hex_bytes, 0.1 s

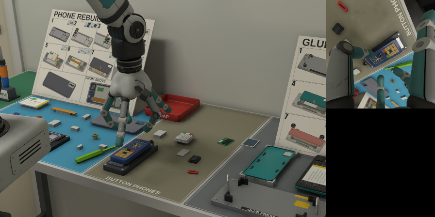R -96 550 1199, 0 100 0, -85 0 52, 60, tips 0 -38 139, 109 -35 133, 22 31 139, -22 31 139, -109 -35 133. Base. Camera 644, -2 39 92, 100 4 0

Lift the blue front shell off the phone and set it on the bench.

80881582980080180E9F0800800800800800800800800800800800800800800800800800800
